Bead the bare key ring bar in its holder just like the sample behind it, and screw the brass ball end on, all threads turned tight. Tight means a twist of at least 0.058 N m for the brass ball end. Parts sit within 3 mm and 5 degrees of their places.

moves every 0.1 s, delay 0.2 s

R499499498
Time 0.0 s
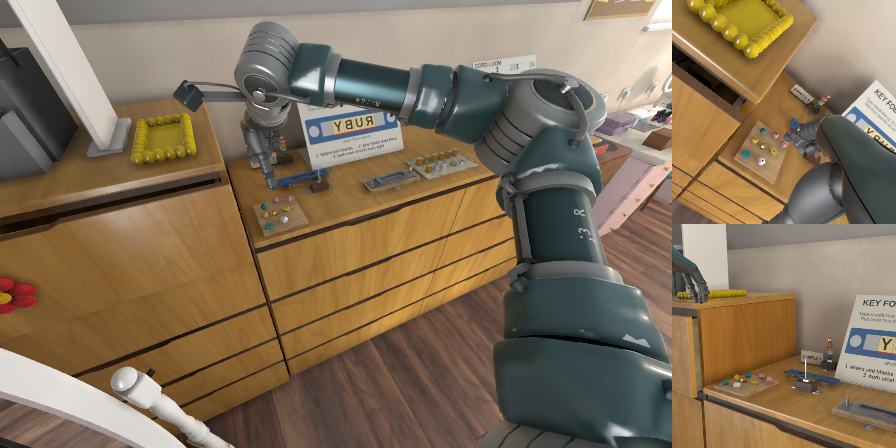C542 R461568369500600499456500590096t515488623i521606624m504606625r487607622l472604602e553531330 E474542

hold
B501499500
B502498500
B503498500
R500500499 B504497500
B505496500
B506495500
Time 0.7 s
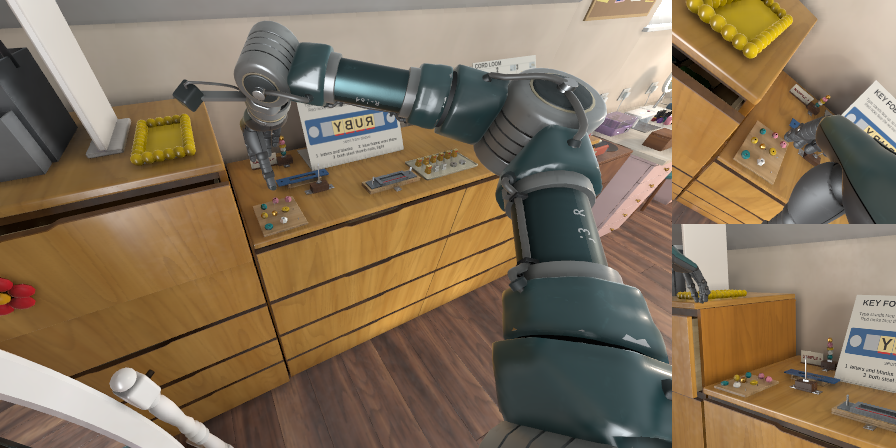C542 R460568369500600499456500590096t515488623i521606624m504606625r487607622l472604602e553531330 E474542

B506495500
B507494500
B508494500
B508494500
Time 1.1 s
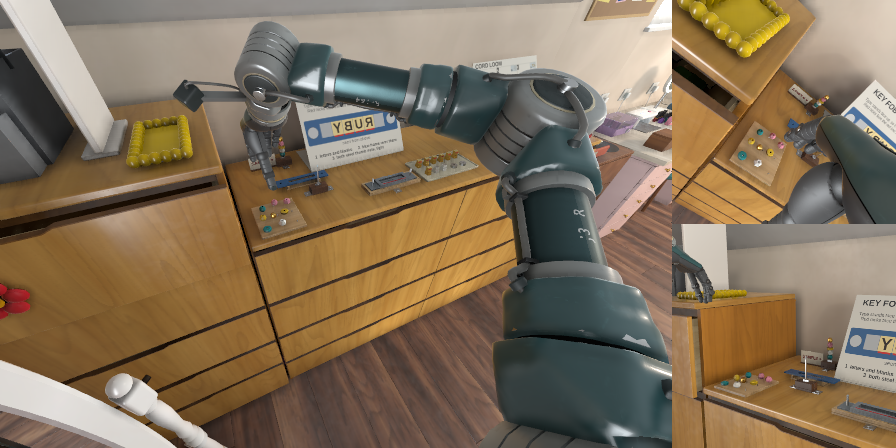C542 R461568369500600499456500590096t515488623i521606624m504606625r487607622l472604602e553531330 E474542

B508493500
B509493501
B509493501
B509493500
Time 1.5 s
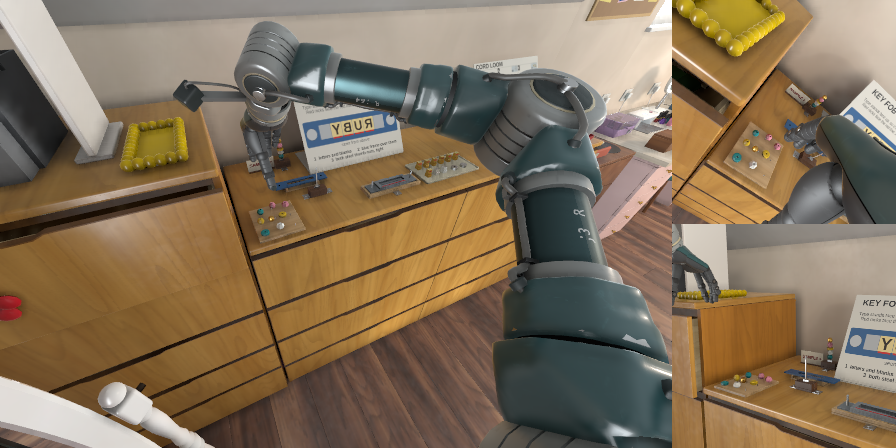C542 R461568369500600499456501590096t515488623i521606624m504606625r487607622l472604602e553531330 E474542

B509492500
B509493500
B508493500
B508494500
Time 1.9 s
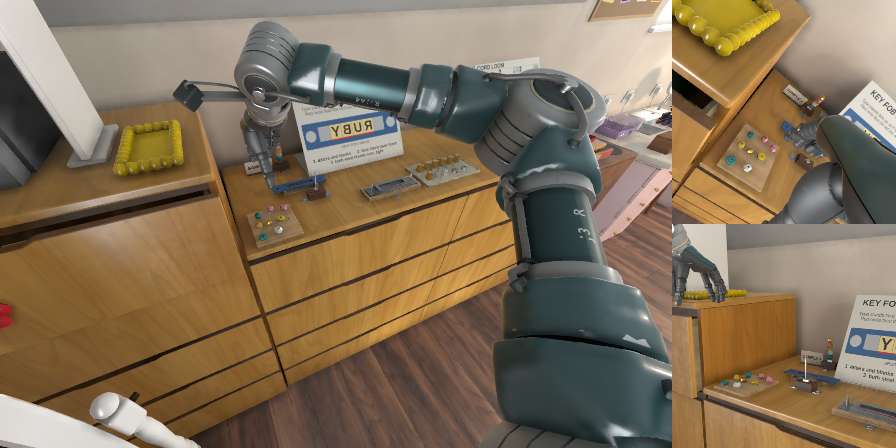C542 R461568369500600499456500590096t515488623i521606624m504606625r487607622l472604602e553531330 E474542

B508494500
B507495500
B506495500
B505495500
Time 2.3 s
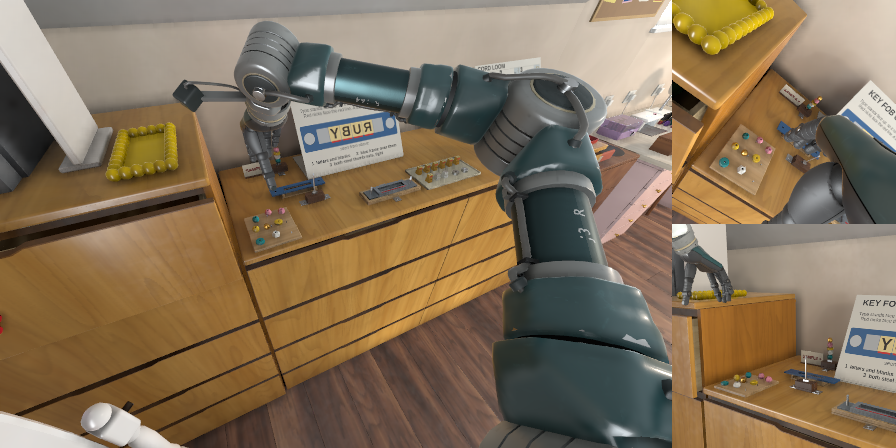C542 R461568369500600499456500590096t515488623i521606624m504606625r487607622l472604602e553531330 E474542

B505496500
B504497500
hold
B501499500
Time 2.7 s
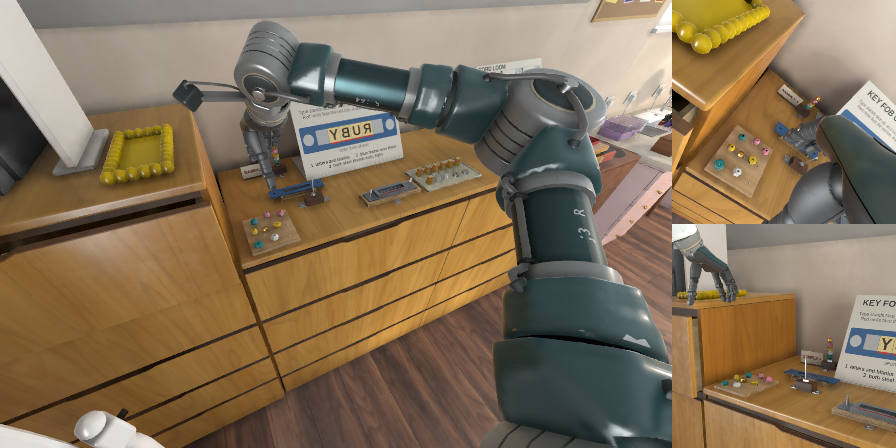C542 R461568369500600499456500590096t515488623i521606624m504606625r487607622l472604602e553531330 E474542

hold
hold
B501499500
hold
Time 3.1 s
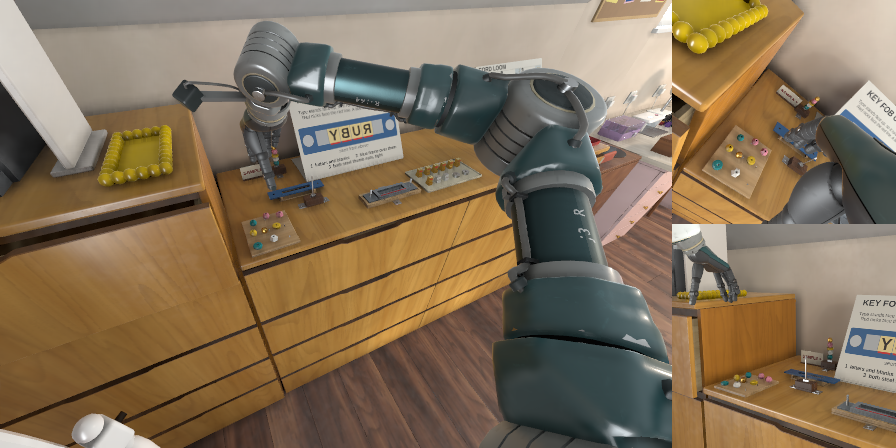C542 R461568369500600499456500590096t515488623i521606624m504606625r487607622l472604602e553531330 E474542

hold
B501499500
B502499500
B502498500
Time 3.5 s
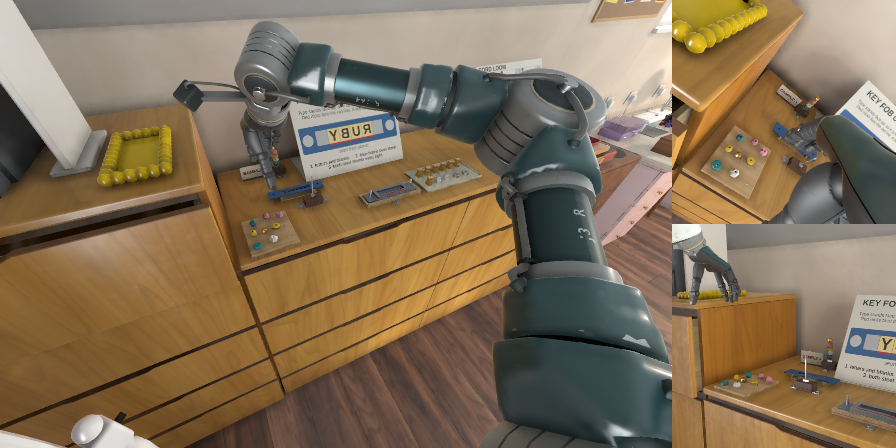C542 R461568369500600499456500590096t515488623i521606624m504606625r487607622l472604602e553531330 E474542

B502498500
B503498500
B503498500
B503498500
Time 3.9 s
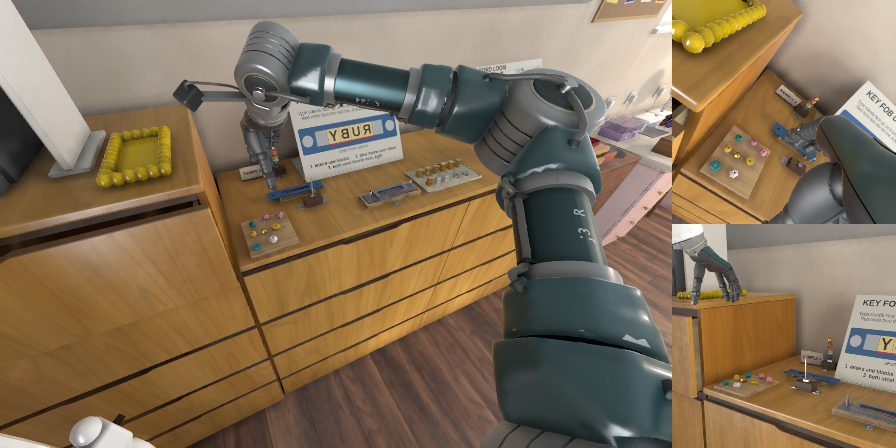C542 R461568369500600499456500590096t515488623i521606624m504606625r487607622l472604602e553531330 E474542

B503497501
B504497500
B504497500
B504497500
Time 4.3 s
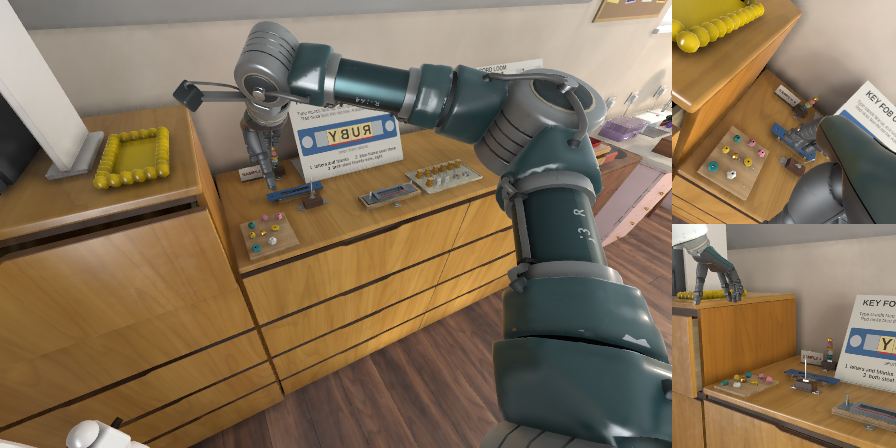C542 R461568369500600499456500590096t515488623i521606624m504606625r487607622l472604602e553531330 E474542

B504497500
B504497500
B504497500
B504496500
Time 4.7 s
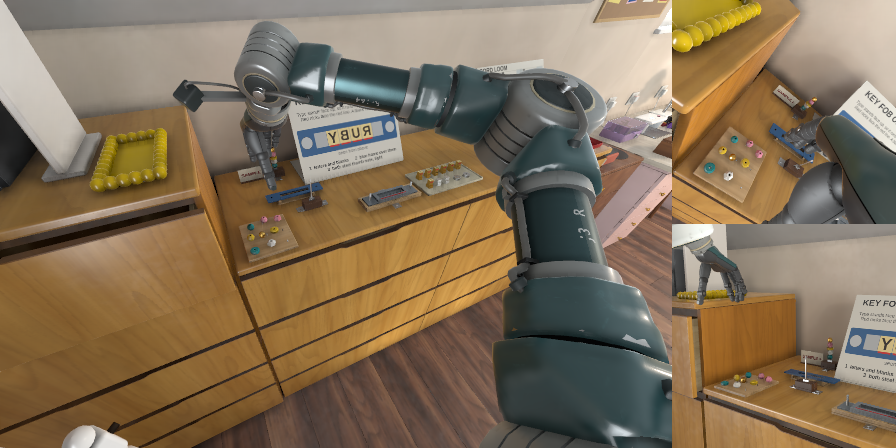C542 R461568369500600499456500590096t515488623i521606624m504606625r487607622l472604602e553531330 E474542

B505496500
B505496500
B505496500
B504496500
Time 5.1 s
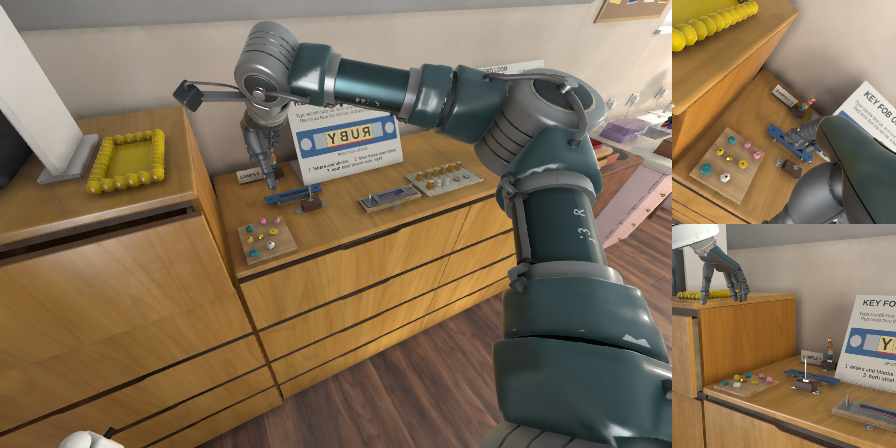C542 R461568369500600499456500590096t515488623i521606624m504606625r487607622l472604602e553531330 E474542

B504496500
B499501499
hold
hold
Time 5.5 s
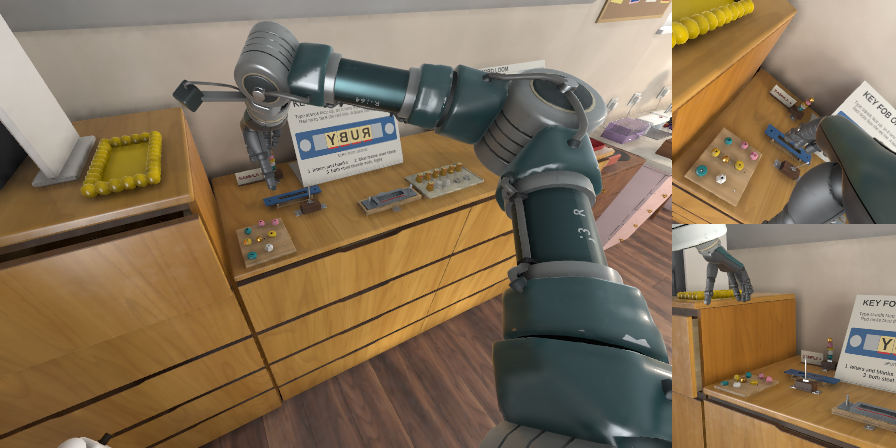C542 R460568369500600499456500590096t515488623i521606624m504606625r487607622l472604602e553531330 E474542

hold
hold
hold
hold
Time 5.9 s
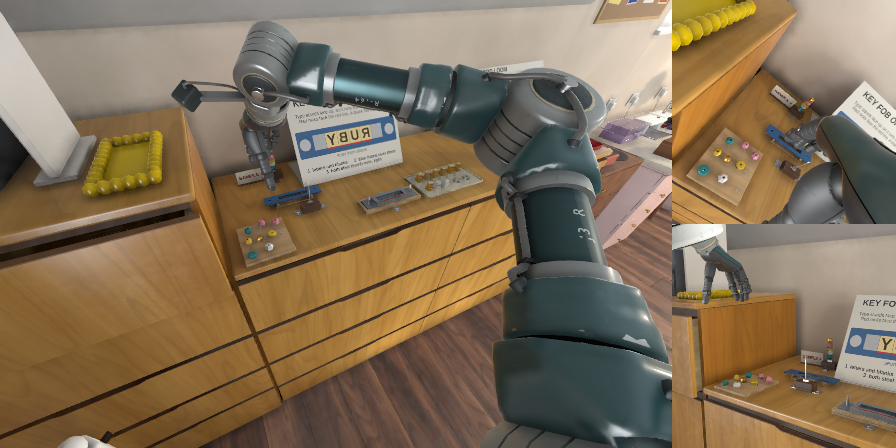C542 R460568369500600500455500590096t515488623i521606624m504606625r487607622l472604602e553531330 E474542

hold
hold
hold
hold
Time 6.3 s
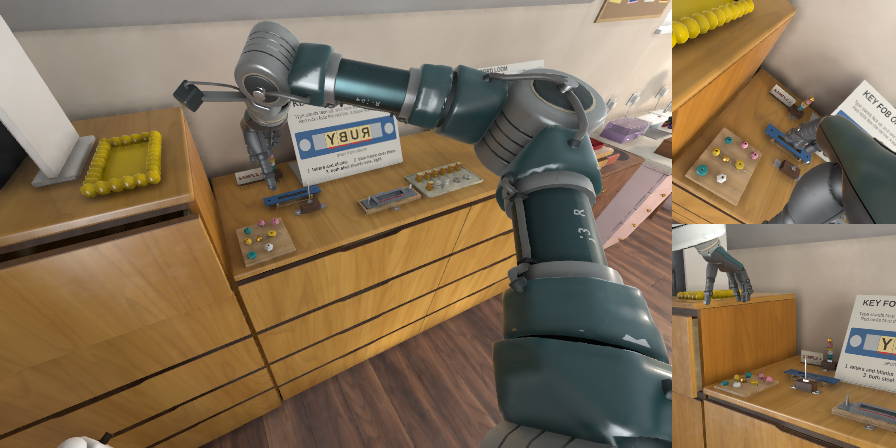C542 R461568369500600499456501590096t515488623i521606624m504606625r487607622l472604602e553531330 E474542

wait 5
B498502500
B496503500
B495504500
hold
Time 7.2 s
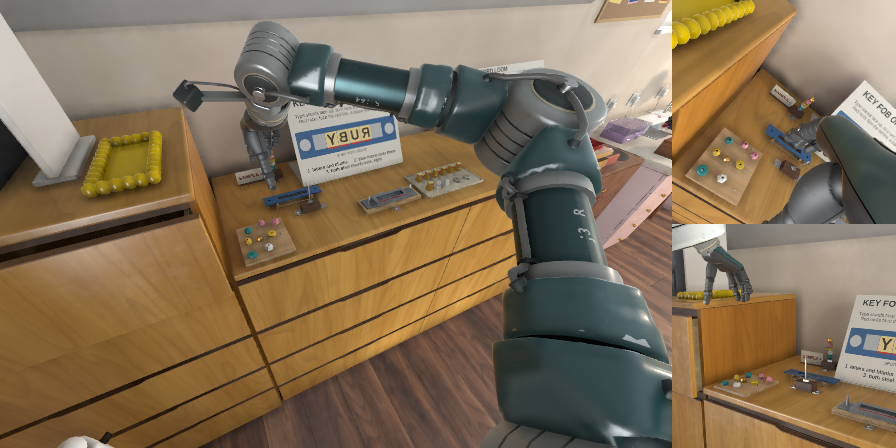C542 R461568369500600499456501590096t515488623i521606624m504606625r487607622l472604602e553531329 E474542

B501499500
Ri498500500m500487500r500495501
Ri496500500m500461491r500472499l501485506
Ri495500500m501443468r501440477l505454502
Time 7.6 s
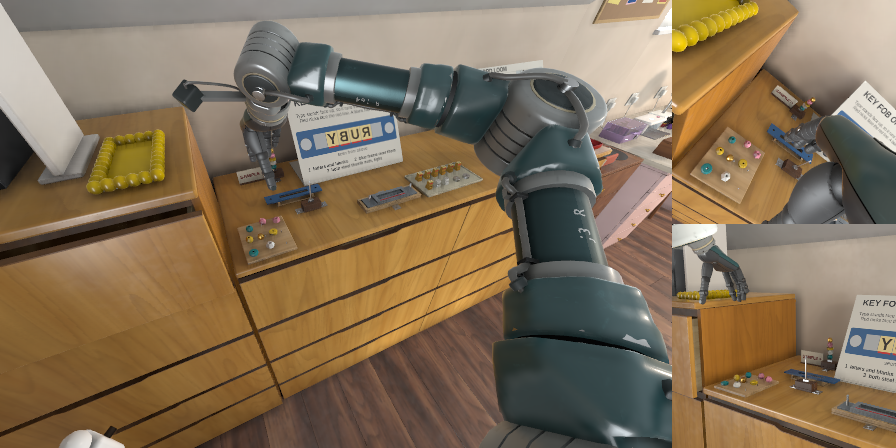C542 R461568370500600500456500590096t515488623i521606624m504606625r487607622l472604602e553531331 E474542

Rm502453454r502441452l507437478
Ri498500500m502477460r505466447l506452454
Rr503492468l504481457
Rm501499492r500499492l500500479
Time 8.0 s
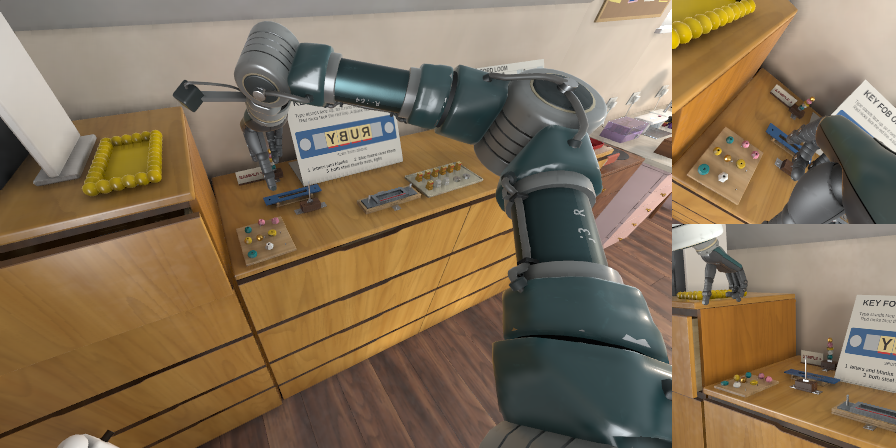C542 R461568369500600499456501590074t515488623i516605624m505549596r488548600l474558604e553531329 E474542

Rr500500498l501500496
R498503501500499500500t500504501i500496501m500500499r499500497l501500497
R492510507500496500500t500510501i500490501
R485520515500493500500t500511501i500489501
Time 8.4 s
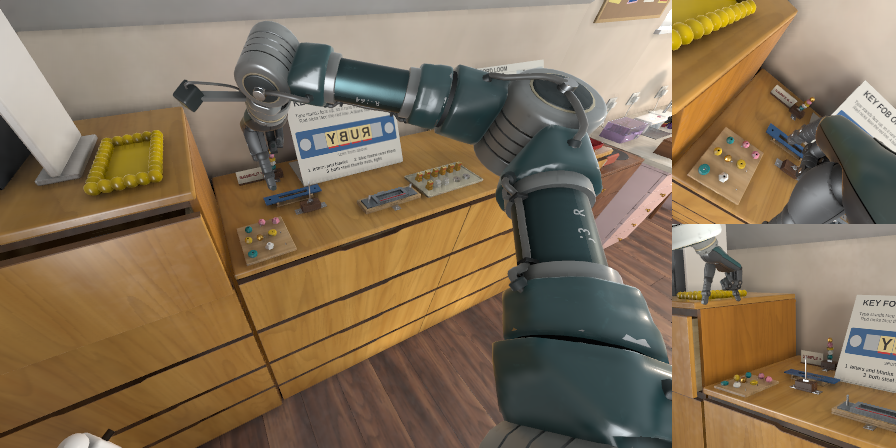C542 R461568369500600499456500590072t515488623i516605624m507543574r490539569l478539562e553531330 E474542

R477531523500489500500t500513500i500487500
R472538529501487500500t500512500i500487500
R470541531501486500500t500513500i500487500
R471540531501486500500t500514500i500487500
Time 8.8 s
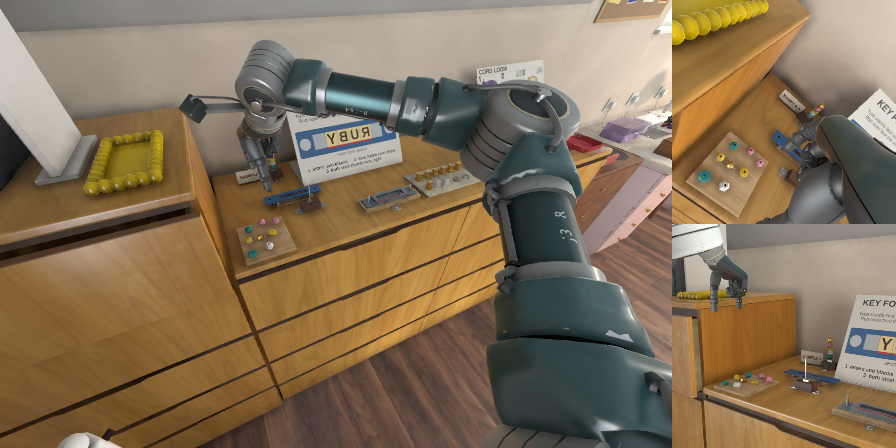C542 R455576375500600499448501585053t515500624i516593625m506544574r490540566l479539560e548535332 E474542

R471540530501486500500t500512500i500488500
R472541530502486501500t500510500i500488500
R473542528502486501500t500509500i500496500
R481532521502490500500i500496500
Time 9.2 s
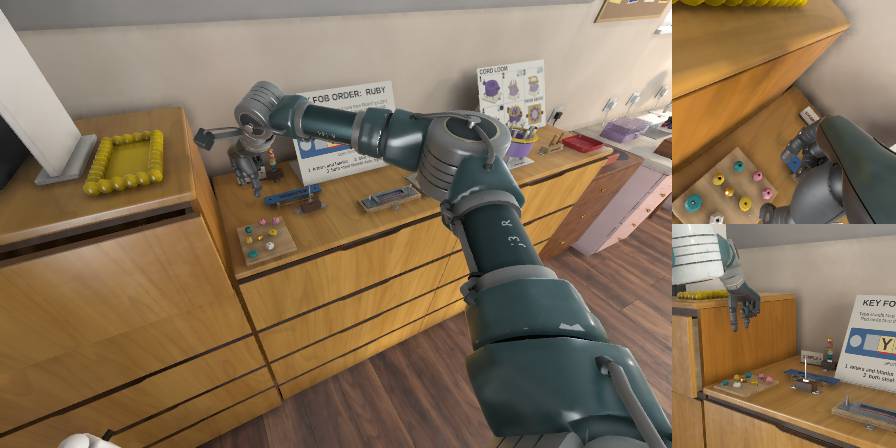C542 R444592388501600499432502573029t515516624i516576625m506544574r490540566l479539560e536545335 E474542

R490516510501495500500t500503499i500494499
Rt500499500i499500500
Rt500502500i500498500
Rt501511498i501492498m500500498r500501498l500501498
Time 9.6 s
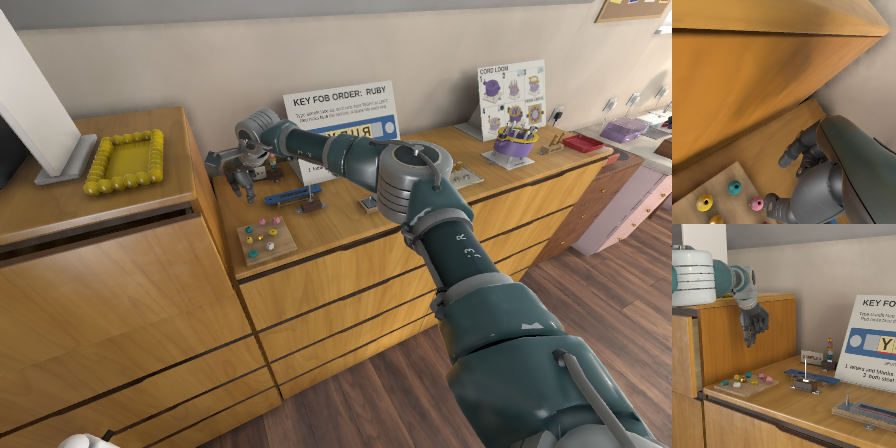C542 R436605397501600499422501563017t515524624i516569625m506544574r490540566l479539560e524554335 E474542

Rt500502500i499500500m499500500r500501500l500501500
Ri499502501m500500501l500500501
R498500497t499495501m500500501
R498499496r500500501
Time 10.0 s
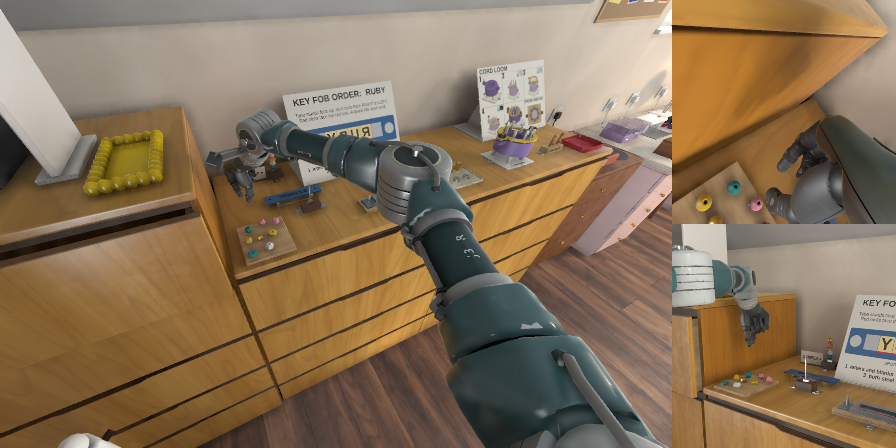C542 R436605397500600500422500563008t516530623i516563624m506544573r490540565l479540558e523554335 E474542

hold
hold
hold
E501504
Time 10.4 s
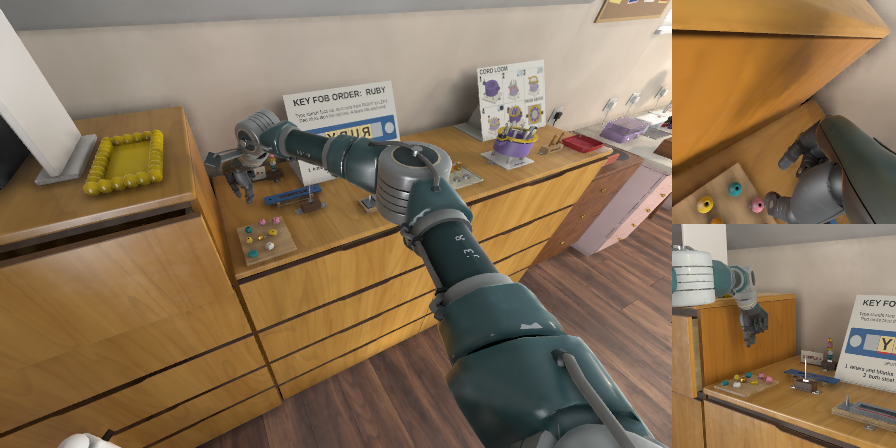C542 R436605397500600500422500563015t515526624i515568626m506544574r490540566l478539560e523554335 E474542

E508524
E518554
E528583
E533597
E530588
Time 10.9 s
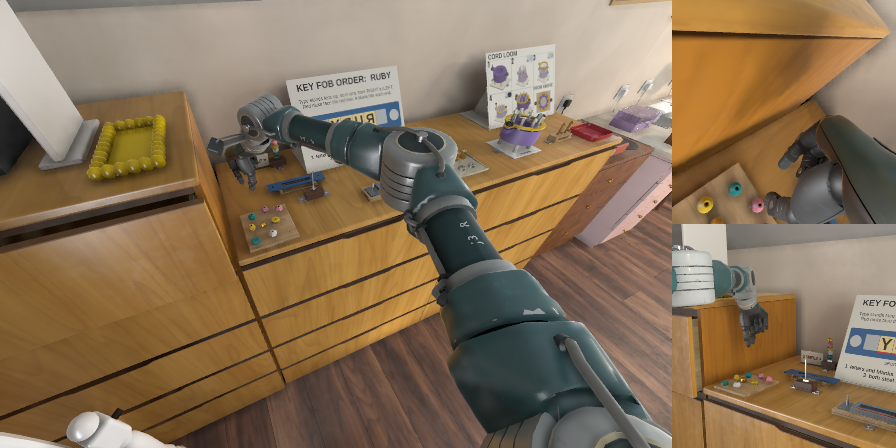C546 R439604399500600500424500565015t515526624i515568626m506544574r490540566l478539560e526553336 E475546

E520560
hold
hold
hold
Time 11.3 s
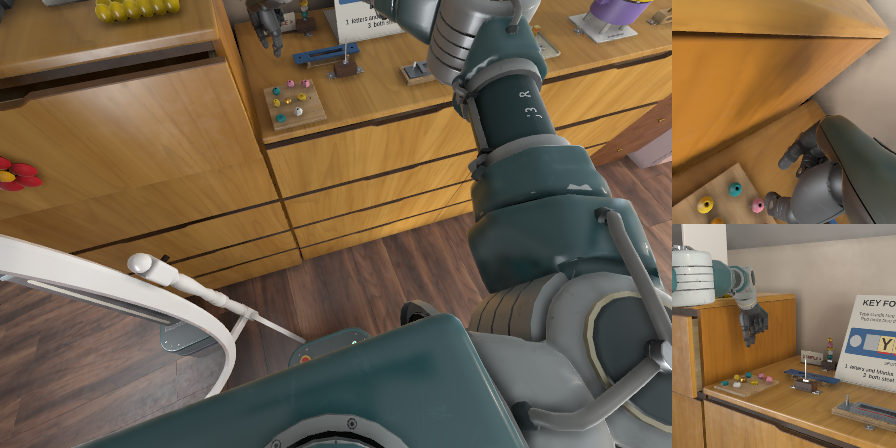C568 R462598411500600500433500574015t515526624i515568626m506544574r490540566l478539560e539548337 E482567

hold
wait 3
R498499497
R497499497 B500498500
R495499497 B500496500
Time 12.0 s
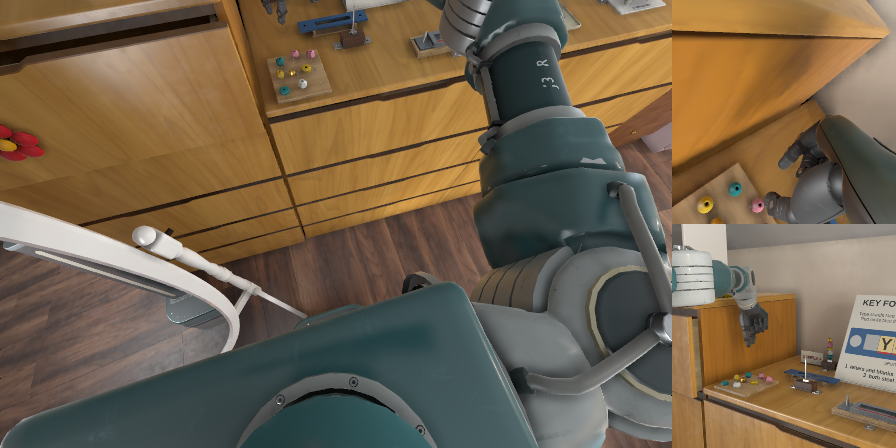C569 R463598412500600500434500575015t515526624i515568626m506544574r490540566l478539560e540547337 E483569

R495500497 B500494500
R494500496 B500493500
R492500495 B500492500
R490499495 B500491500
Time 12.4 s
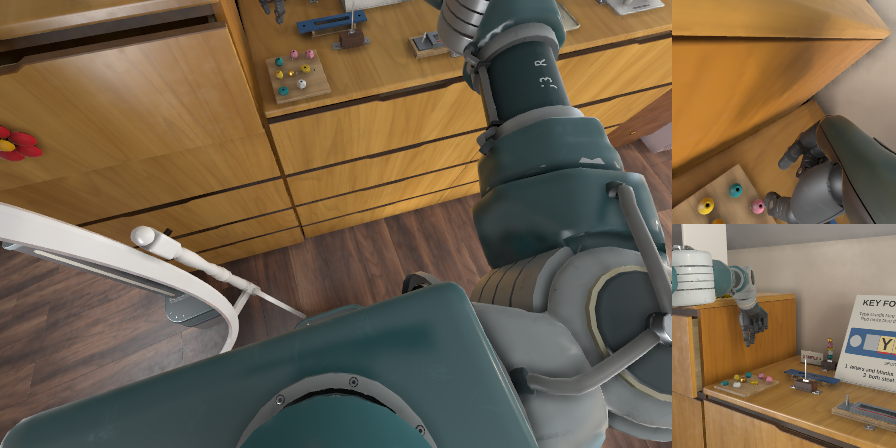C569 R462598411500600500434500575015t515526624i515568626m506544574r490540566l478539560e539547337 E483569

R489499495 B500490500
R488499495 B500488500
R487499494 B500487500
R486499494 B500486500
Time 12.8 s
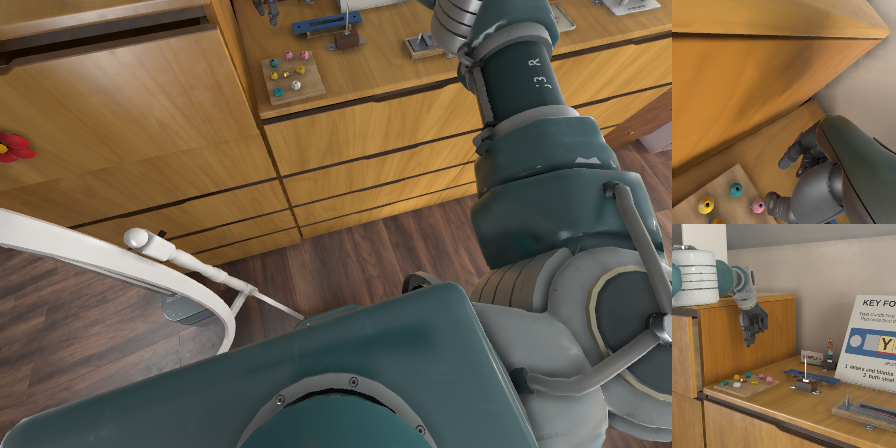C569 R458598410500600500434500575015t515526624i515568626m506544574r490540566l478539560e537547337 E483569

R485499494 B500485500
R483499493 B500484500
R483499493 B500483500
R483500493 B500483499
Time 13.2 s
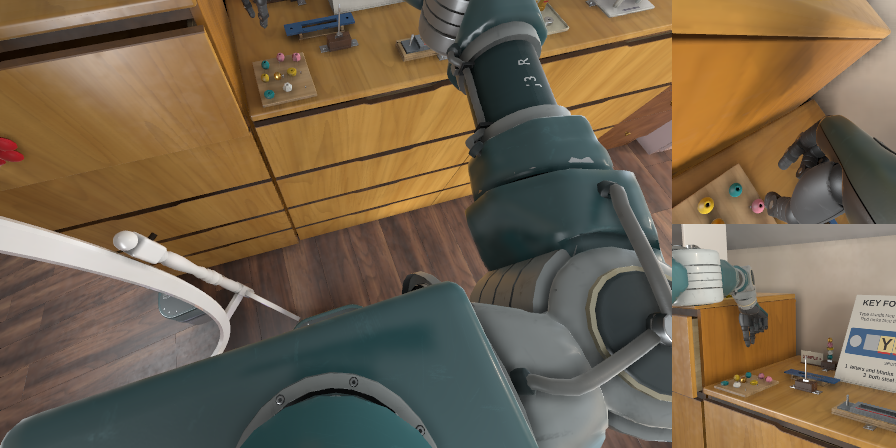C569 R452598408500600500434500575015t515526624i515568626m506544574r490540566l478539560e532547337 E483569

R483500493 B500482500
R483500493 B500482500
R482499492 B500482500
R482499492 B500482500
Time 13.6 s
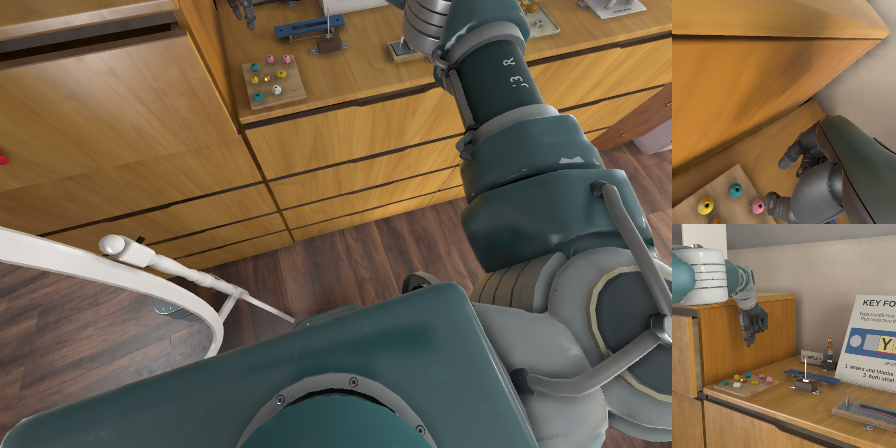C569 R446598407500600500434500575015t515526624i515568626m506544574r490540566l478539560e528547337 E483569

R481499492 B500482500
R482499493 B500482500
R482499493 B500482499
R483499493 B500482500
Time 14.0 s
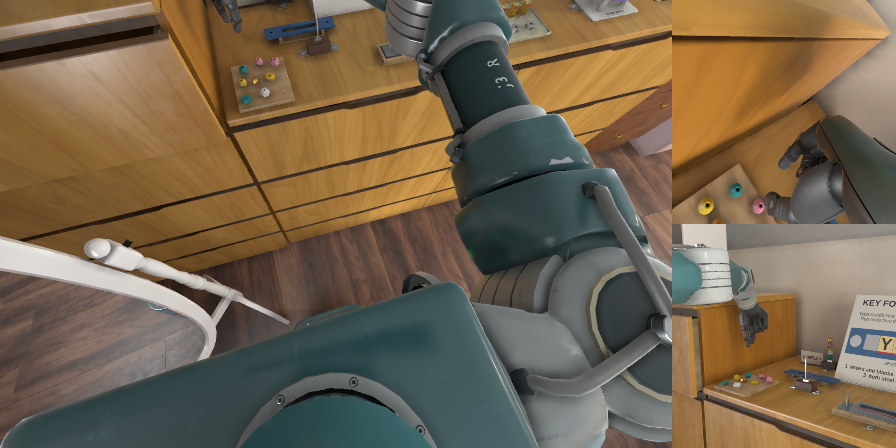C569 R438598404500600500434500575015t515526624i515568626m506544574r490540566l478539560e521547336 E483569

R483500493 B500483500
R485500493 B500484500
R485500493 B500485500
R486499494 B500486500
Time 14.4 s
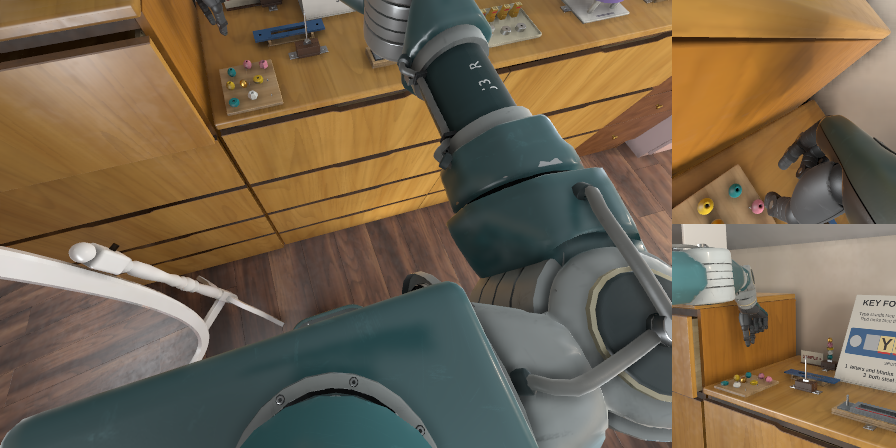C569 R433598402500600500434501575015t515526624i515568626m506544574r490540566l478539560e516547335 E483569

R486499494 B500487500
R488499494 B500488500
R489499494 B500489500
R491499495 B500490500
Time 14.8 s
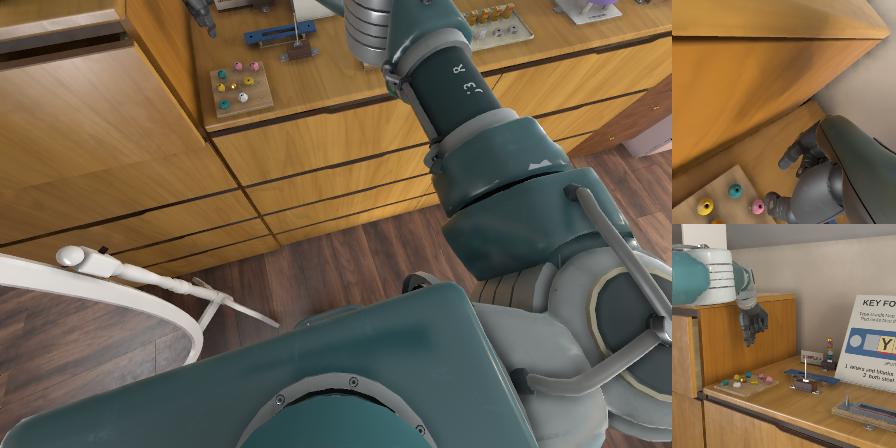C569 R427598401500600500434501575015t515526624i515568626m506544574r490540566l478539560e510547333 E483569

R491499495 B500491500
R493500495 B500493500
R495500496 B500494500
R496500497 B500496500
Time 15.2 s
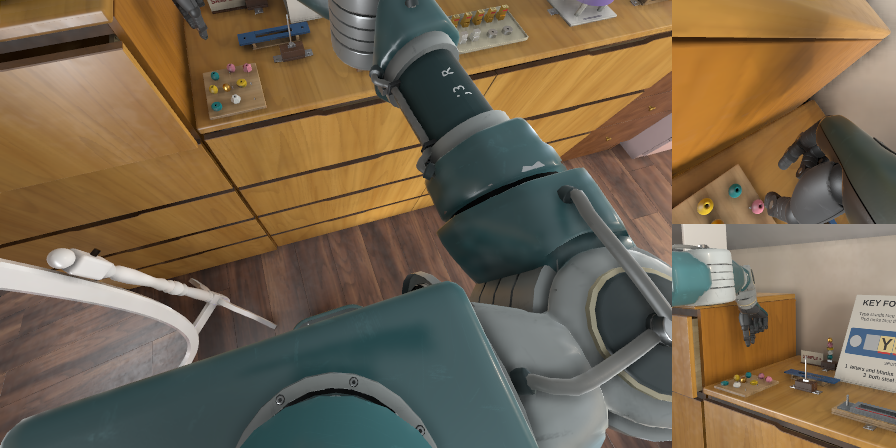C569 R423598399500600499434501575015t515526624i515568626m506544574r490540566l478539560e506547332 E483569

R496499497
B500499500
R500499497 B501499500
R502499496 B502499500
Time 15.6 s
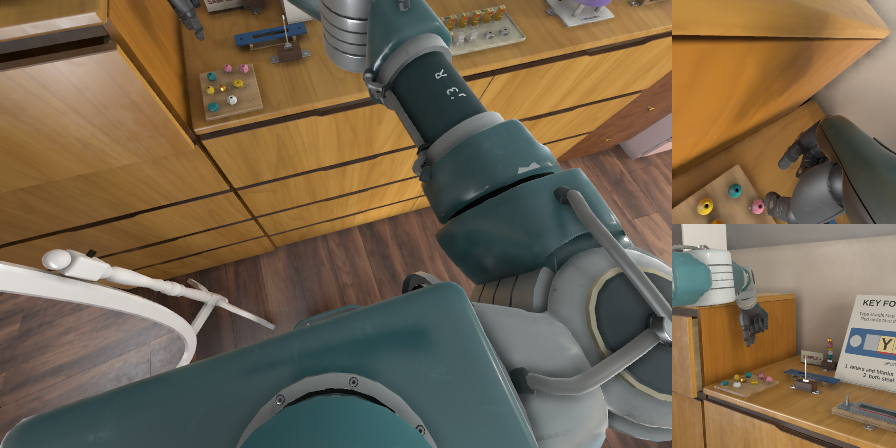C569 R421598399500600499434501575015t515526624i515568626m506544574r490540566l478539560e504547331 E483569

R502499496 B503500500
R501500494 B504500499
R500500492 B505500500
R501499491 B506499500
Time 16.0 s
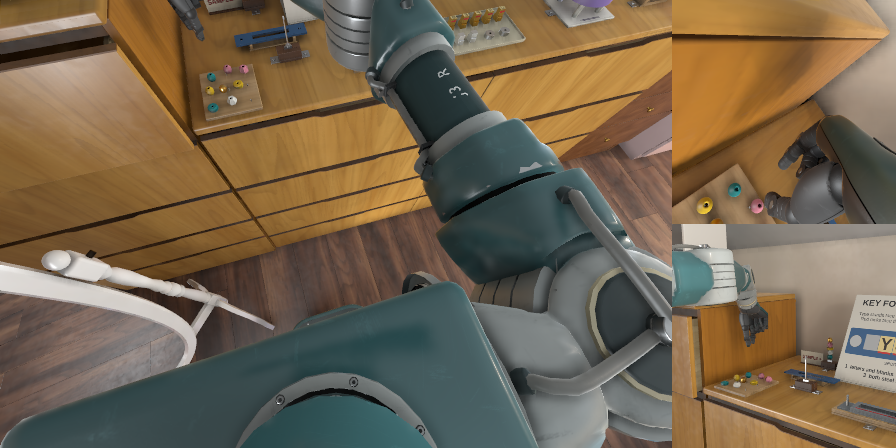C569 R422598398500600500434500575015t515526624i515568626m506544574r490540566l478539560e506547332 E483569

R501499491 B508499500
R501499489 B509499500
R501500488500499500500 B510499500
R502500488 B510498500
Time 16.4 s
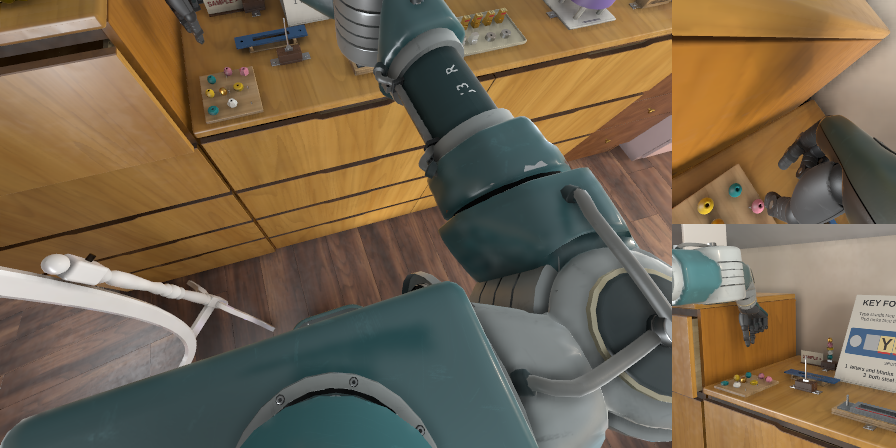C569 R422598396500600500434500575015t515526624i515568626m506544574r490540566l478539560e509546333 E483569

R502499486 B511498499
R502499486e508493501 B512498500
R502499485e508493501 B514499500
R501500484 B515499500
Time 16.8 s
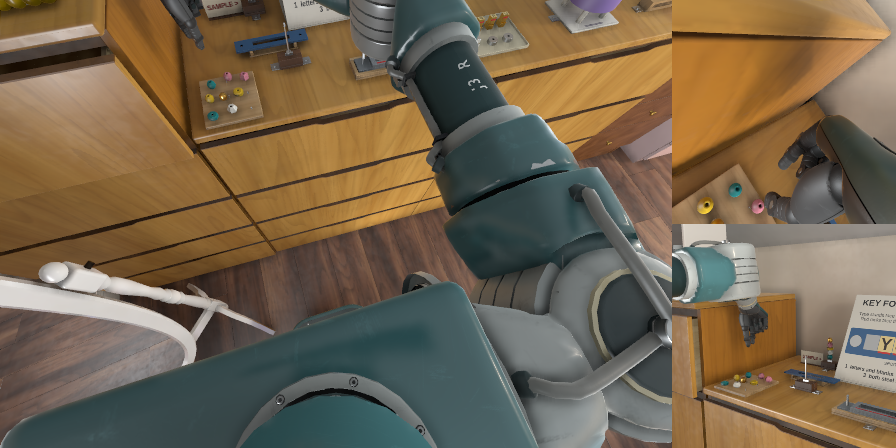C569 R423598392500600500433500574015t515526624i515568626m506544574r490540566l478539560e513545334 E483569

R502500483 B515498499
R502500482 B515498500
R503499481 B516498500
R503499481 B517498500
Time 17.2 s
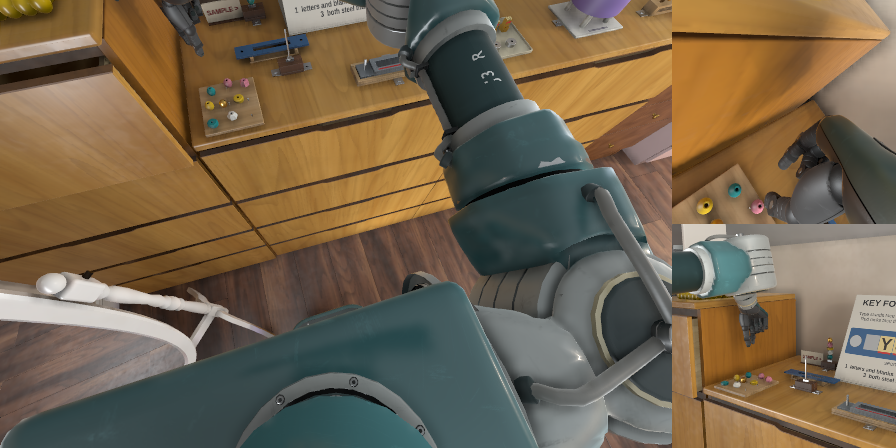C569 R424598386500600500433500574015t515526624i515568626m506544574r490540566l478539560e517542335 E483569

R501500481 B517497499
R502500482 B518497500
R503500481 B518498500
R502500480 B519498500
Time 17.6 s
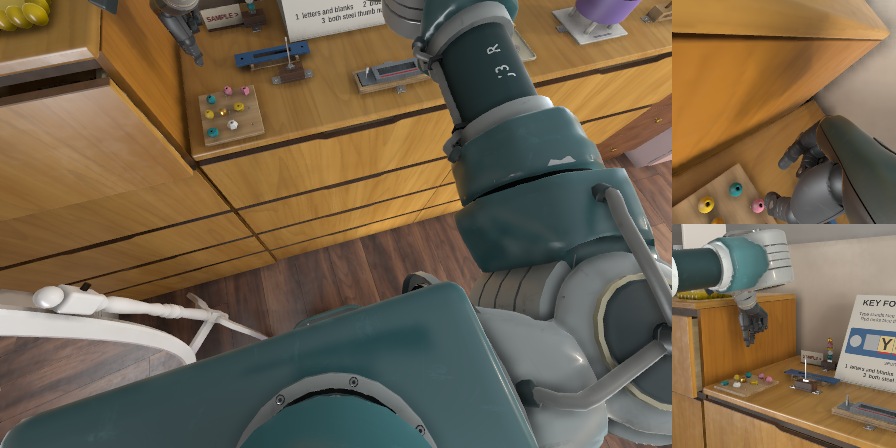C569 R425597379500600500433500574015t515526624i515568626m506544574r490540566l478539560e521540335 E483569

R502500479 B518498499
R502499479 B518498500
R503499480 B518498500
R502500480 B519497500
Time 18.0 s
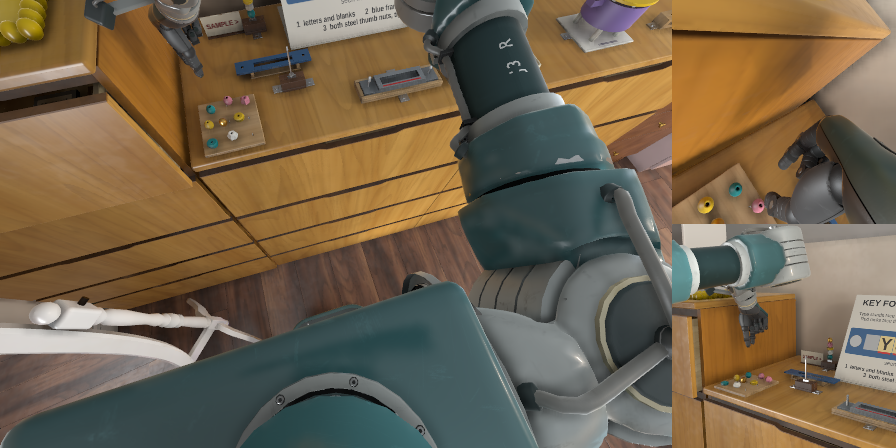C569 R426598372500600500433500574015t515526624i515568626m506544574r490540566l478539560e524538336 E483569

R502500480 B519497499
R503500481 B518498499
R502500481 B518498500
R501500480 B517498500
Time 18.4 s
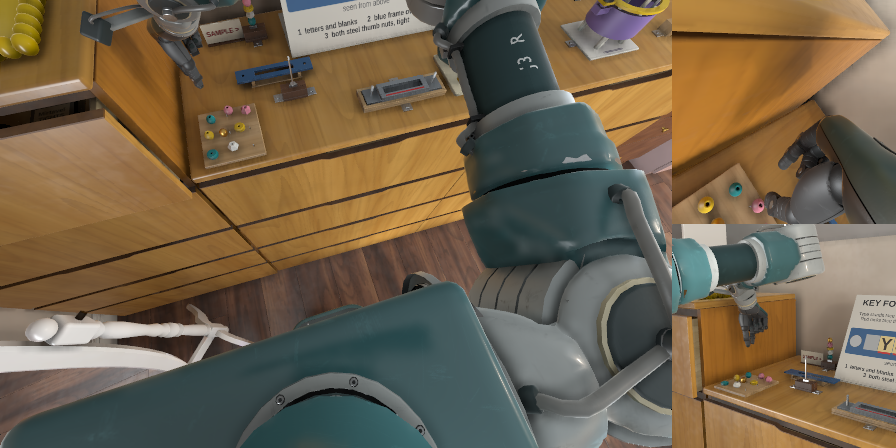C569 R428598365500600500433500574015t515526624i515568626m506544574r490540566l478539560e526537336 E483569

R502500480 B517498500
R503500482 B516498499
R502499483 B516498500
R502500484 B515498500
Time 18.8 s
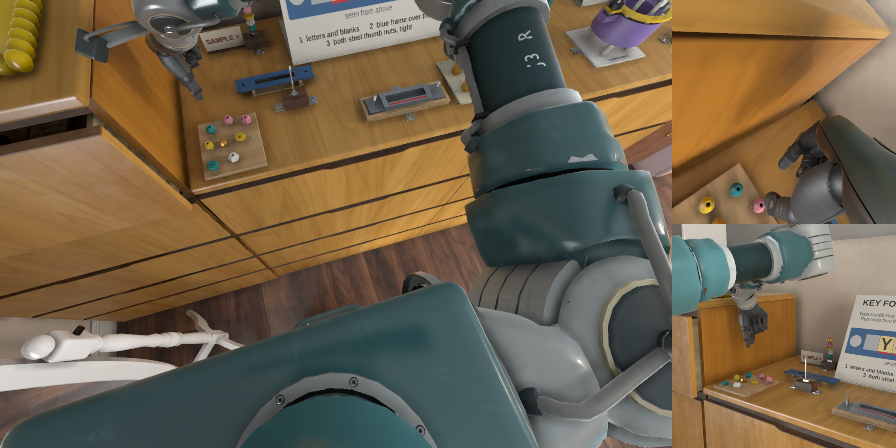C569 R429598357500600500433500574015t515526624i515568626m506544574r490540566l478539560e528536336 E483569

R502500484 B515498500
R501500484 B514498500
R501499485 B513498500
R501500487 B512498500
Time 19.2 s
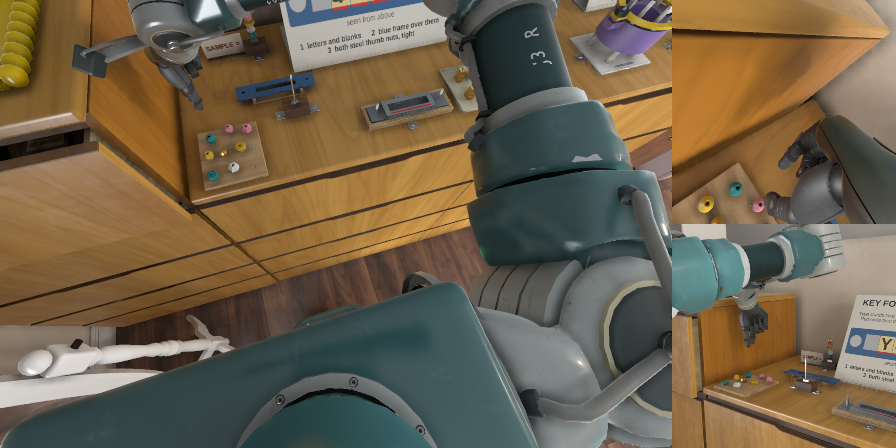C569 R430598351500600500433500574015t515526624i515568626m506544574r490540566l478539560e529535336 E483569

R501500487 B511498499
R501500488 B510499500
R501499489 B509499500
R500499490 B508499500
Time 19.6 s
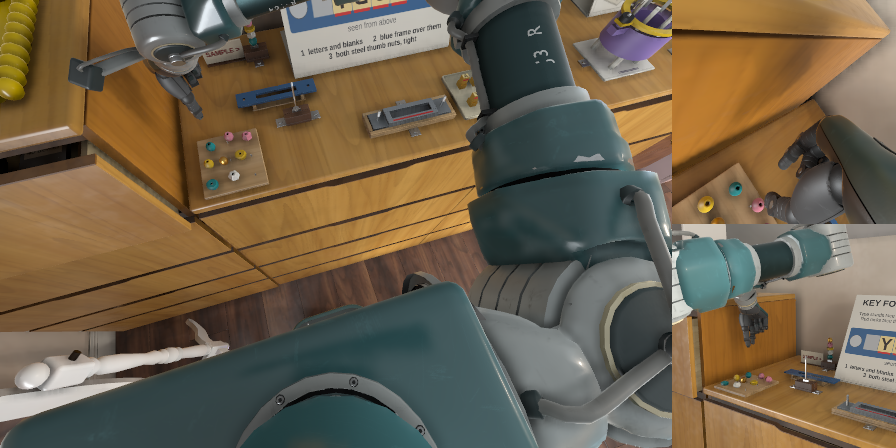C569 R431598346500600500433500575015t515526624i515568626m506544574r490540566l478539560e529534336 E483569

R500500492 B507499500
R501500493 B506499500
R500500494 B505500500
hold
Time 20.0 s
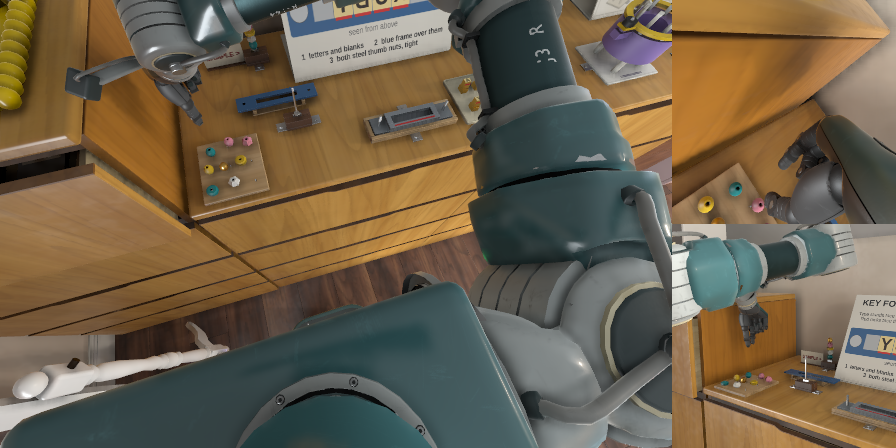C569 R431597343500600500433500574015t515526624i515568626m506544574r490540566l478539560e529534336 E483569

R499500496 B502500500
hold
hold
hold
